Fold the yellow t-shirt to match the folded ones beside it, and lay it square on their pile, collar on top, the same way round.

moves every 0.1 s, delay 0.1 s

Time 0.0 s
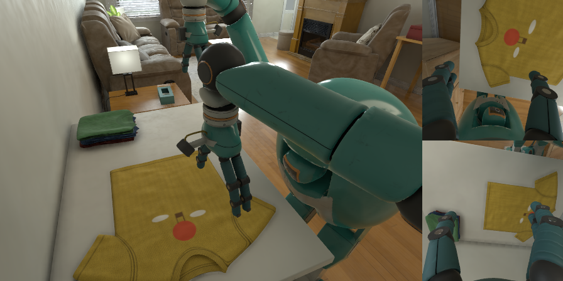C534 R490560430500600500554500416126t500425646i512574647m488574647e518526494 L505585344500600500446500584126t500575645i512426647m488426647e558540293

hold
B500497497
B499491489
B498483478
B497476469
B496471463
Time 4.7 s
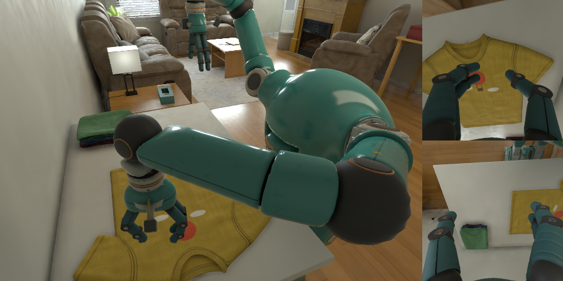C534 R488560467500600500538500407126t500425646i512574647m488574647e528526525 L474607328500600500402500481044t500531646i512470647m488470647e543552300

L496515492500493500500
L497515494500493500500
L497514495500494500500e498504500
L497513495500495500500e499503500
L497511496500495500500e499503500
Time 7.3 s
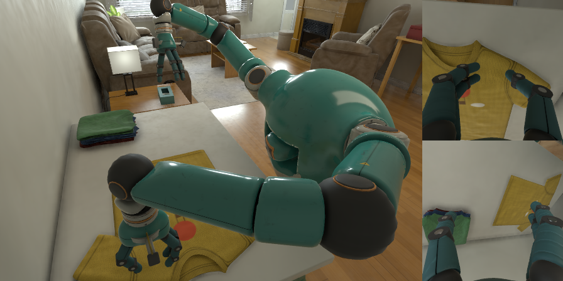C534 R460577469508593465566468432126t500425646i512574647m488574647e505554535 L471621323500600500408500462044t500531646i512470647m488470647e542557300

R472535464496479503500e462522478
R476535459498479504500e462519472
R480533455500478505500e464513467
R484531453501477506500e467506463
R487527453503476508500e471502461
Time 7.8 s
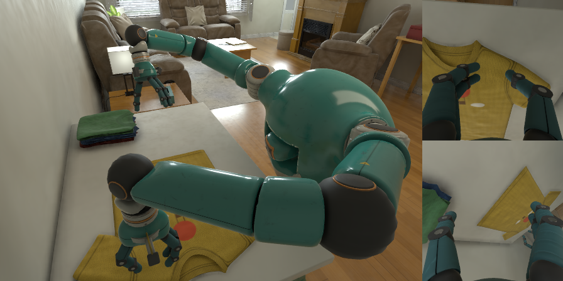C534 R446596449518591464588468464126t500425646i512574647m488574647e484565521 L471621323500600500408500462044t500531646i512470647m488470647e542557300

R490525455505477509500e474499459
R493521457506478509500e479494459
R494517461506478509500e484490461
R495514465507479510500e487488461
R495511470507482510500e491487465
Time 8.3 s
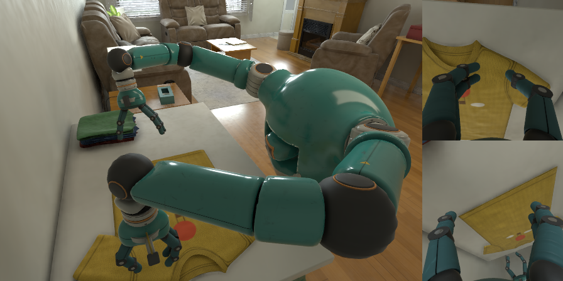C534 R440609426517597480599484504126t500425646i512574647m488574647e471564498 L471621323500600500408500462044t500531646i512470647m488470647e542556300

R495508475507484509500e494487468
R496504480507486508500e496489472
R496503484506488507500e498490477
R497502488505490506500e499492482
R498501492503493505500e500494489
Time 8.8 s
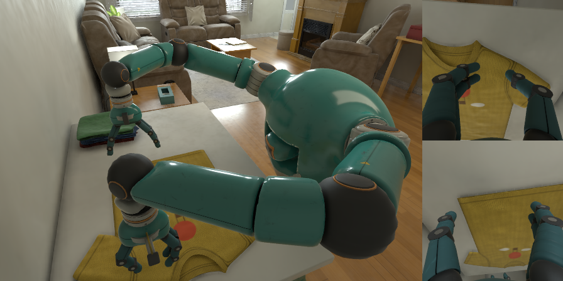C534 R437613412504600497594498534126t500425646i512574647m488574647e468557480 L471621323500600500408500462044t500531646i512470647m488470647e542557300

R498500496502496503500e500496493
R499500498e500498496
hold
hold
hold
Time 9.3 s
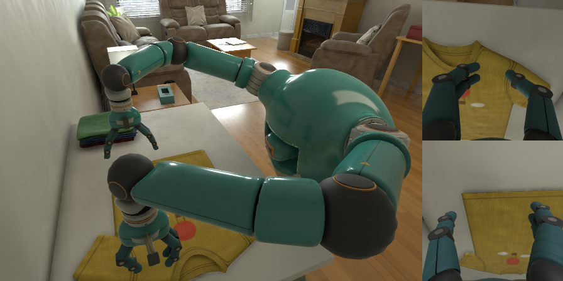C534 R437613410500600500592500539126t500425646i512574647m488574647e468555478 L471621323500600500408500462044t500531646i512470647m488470647e542557300

R500501500t500507500i500494500m500494500
R500503500t500512500i500488500m500488500 L500501500
R499504500t500511500i500489500m500489500
R499504500t500509499i500490499m500490499 L500502500
R499504500t500507500i500489500m500489500
R499505499t500506500i500489500m500489500 L500502500
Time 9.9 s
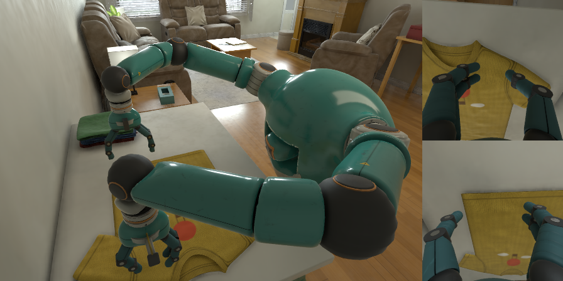C534 R437614410500600500592500538106t500438646i512561647m488561647e468556478 L471621323500600500408500462044t500531646i512470647m488470647e542557300

R499505499t500506500i500488500m500488500 L500502500
R500505499t500506500i500489500m500489500 L500502500
R500506499t500507500i500489500m500489500 L501502500
R499506499t500508500i500488500m500488500 L501503500
R499506500t500509500i500488500m500488500 L500503500
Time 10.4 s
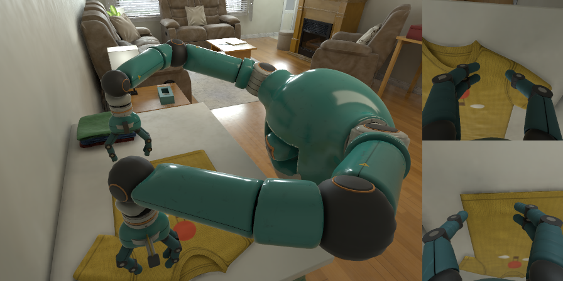C534 R436617410500600500592500538079t500448646i512544647m488544647e467557477 L471622323500600500408500462044t500531646i512470647m488470647e542557299

R499506500t500509500i500494500m500494500 L500503500
R499506500t500509500i500495500m500495500 L500503500
R499506499t500509500i500496500m500496500 L500503500
R499506499t500500499i500498500m500498500 L500503500
R499506499t500506499i500493499m500493499 L500503500
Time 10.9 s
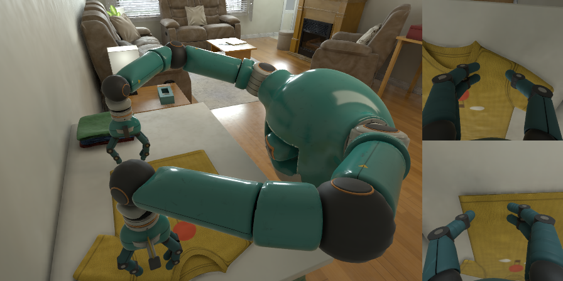C534 R436621410500600500592500538055t500461646i512533647m488533647e467559477 L471624323500600500408500462044t500531646i512470647m488470647e542558299

R500507499t500504500i500499500m500499500 L500504500
R500507500t500505500 L500504500
R500506500t500501500i500501500m500501500 L500503500
R499505500t500503500i500501500m500501500 L500503500
R499506500 L500504500
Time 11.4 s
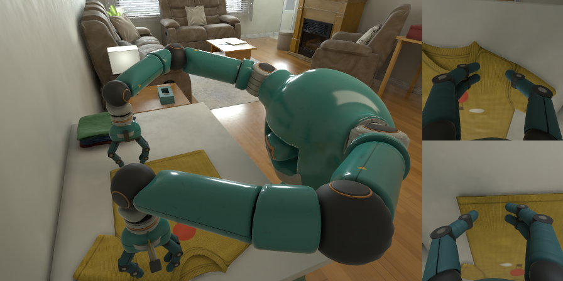C534 R435624409500600500592500538047t500466645i512530647m488530647e466560477 L471626322500600500408500462044t500531646i512470647m488470647e541559299

R500506500 L500504500
R500505500 L500504500
R500505500 L500504500
R500505500 L500504500
R500505500 L500503500
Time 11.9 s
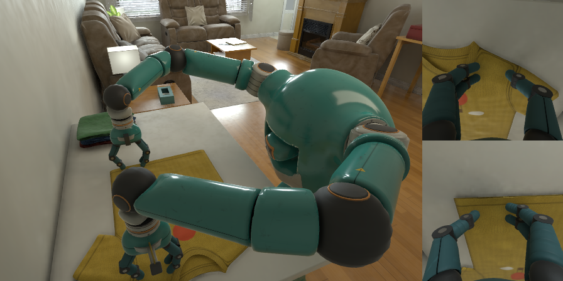C534 R435627409500600500592500538045t500468645i512530647m488530647e466562477 L471628323500600500408500462044t500531646i512470647m488470647e541560299

R500505500 L500503500
R500504500 L500503500
R500504500 L500503500
R500503500 L500503500
R500503500 L500503500
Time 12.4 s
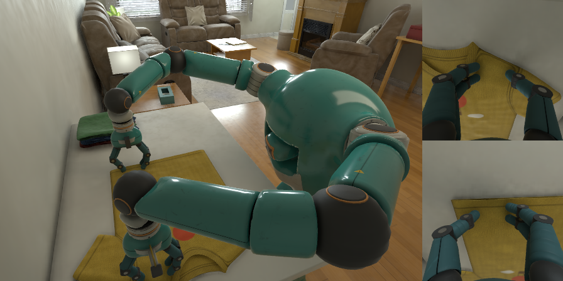C534 R435629409500600500592500538045t500468645i512530647m488530647e466563477 L471629322500600500408500462044t500531646i512470647m488470647e541561299

R500503500 L500503500
hold
R500502500 L500502500
hold
hold
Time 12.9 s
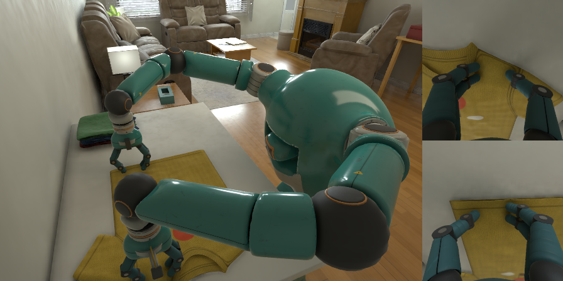C534 R435631409500600500592500538045t500468645i512530647m488530647e466564477 L471631322500600500408500462044t500531646i512470647m488470647e541561299

hold
R500501500
R500502500 L500502500m500499500
R500503500 L500503500i500499500
Rm500501500
Ri500501500 L500503500
hold
R500503500
hold
Rt500504500i500497500m500497500 Lt500496500i500503500m500503500
Rt500505500i500496500m500496500 Lt500495500i500505500m500505500
Rt500505500i500496500 Lt500495500
Rt500505500i500496500m500496500 L499503500t500495500i500505500m500505500
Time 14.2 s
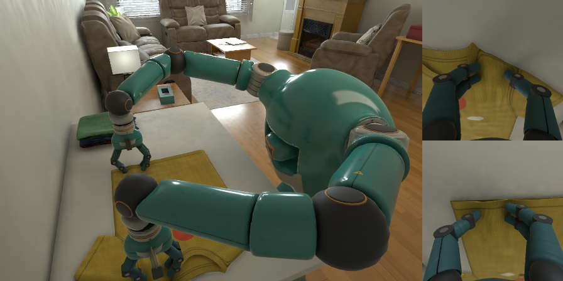C534 R435631409500600500592500538040t500472645i512528646m488528646e466564476 L471631323500600500408500462039t500528646i512472646m488472646e541561299

Rt500505500i500496500m500496500 Lt500495500i500505500m500504500
Rt500505500i500496500m500496500 Lt500495500m500504500
Rt500505500i500496500m500496500 Lt500495500i500504500m500504500
Rt500505500i500496500m500496500 Lt500495500i500504500m500504500
Rt500505500i500496500m500496500 Lt500495500i500504500m500504500
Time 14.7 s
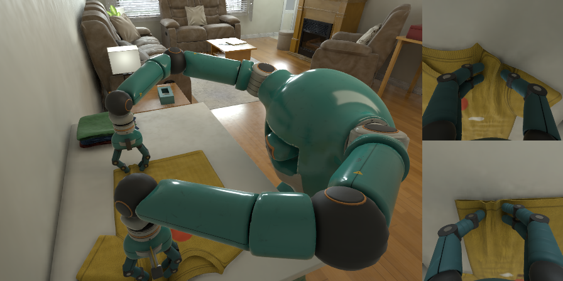C534 R435631409500600500592500538028t500478645i512523646m488523646e466564476 L471631323500600500408500462027t500522646i512478646m488478646e541561299

Rt500505500i500496500m500496500 Lt500495500i500504500m500504500
Rt500505500i500496500 Lt500495500i500504500m500504500
Rt500504500i500496500m500496500 Lt500495500i500504500m500504500
Rt500504500i500496500 Lt500495500i500504500m500504500
Rt500504500i500496500m500497500 Lt500495500i500504500m500504500
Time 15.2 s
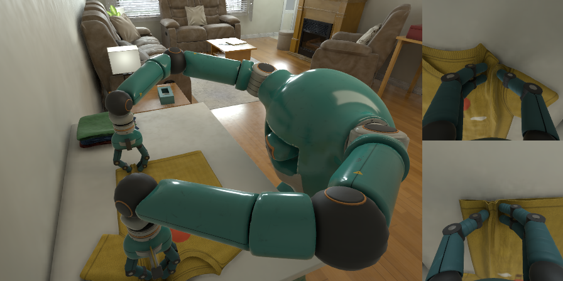C534 R435631409500600500592500538017t500485645i512518646m488518646e466564477 L471631323499600500408499462015t500515645i512483646m488483646e541561299

Rt500504501i500496501m500497501 Lt500495500i500504500m500504500
Rt500504501i500496501m500497501 Lt500495500i500504500m500504500
Rt500505500i500495500m500496500 Lt500495500i500504500m500504500
Rt500506500i500494500m500495500 Lt500495500i500504500m500504500
Rt500506500i500494500m500495500 Lt500495500i500504500m500504500
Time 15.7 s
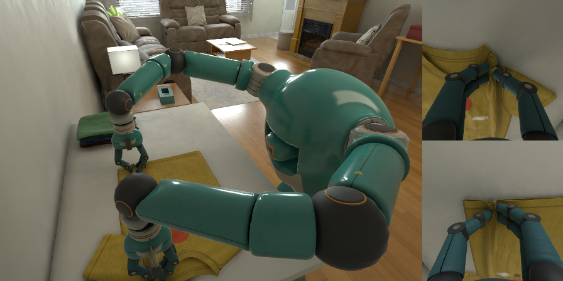C534 R435631409500600500592500538006t500491646i512513647m488514647e466564477 L471631323499600500408500462004t500509646i512488646m488487646e541561299

Rt500505500i500494500m500495500 Lt500495500i500505500m500505500
Rt500501499i500493499m500494499 Lt500499500i500505500m500505500
Ri500492499m500493499 Lt500500499i500506500m500506500
Ri500498499 Li500507499m500507499
Rm500494499 Li500508499m500508499
Rt500502499i500499499m500493499 Li500508499m500508499
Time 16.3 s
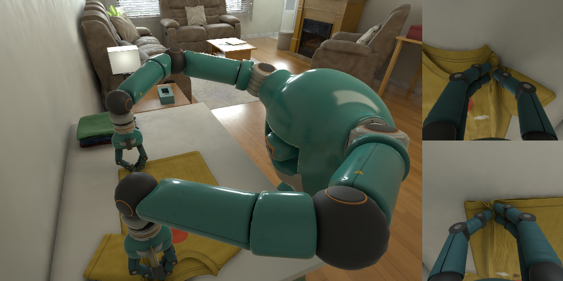C534 R436631409500600500592500538001t500491646i512509648m488510647e466564476 L471631323500600500408500462001t500510647i512492648m488491648e541561299

Rt500505498i500495498m500496498 Lt500492497i500506498m500506498
Rt500513493i500489495m500490495 Lt500482492i500512494m500512494
Rt500521489i500483492m500484492 Lt500474486i500518490m500517490
Rt500523487i500482491m500482491 Lt500473485i500519489m500519490
Lt500474486
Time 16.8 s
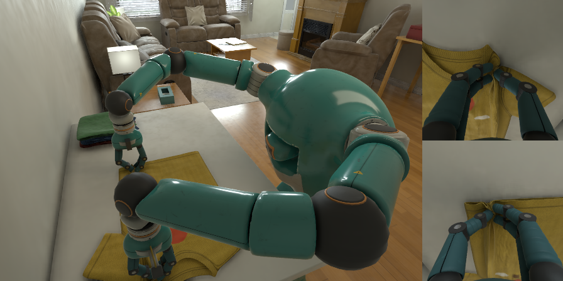C534 R435631409500600500592500538000t500493645i512507646m488508646e466564477 L471631323500600500408500462000t500510646i512493648m488494647e541561299

Lm500518491
Li500520490
hold
hold
R499502500
L501503499
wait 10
R499498500 L500499499
R499495500500500501500 L500496499500500500500
R500491500 L500492499499500501500
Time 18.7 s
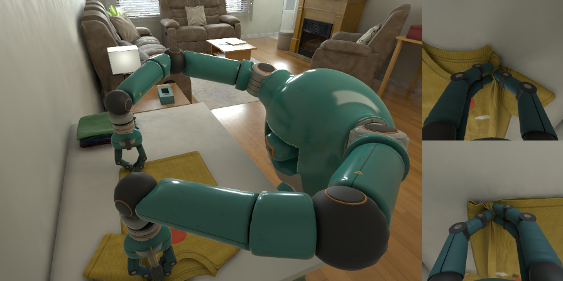C534 R435630409500600500592500538000t500493645i512507646m488507646e466564476 L471630323500600500408500462000t500510646i512493647m488494647e541561299

R500488501499500501500 L500489500
R500486501499500501500 L500486500500500501500
R500486500499500502500 L500486500500500502500
R500485499 L500485499499500502500
R500484500500500501500 L500484500
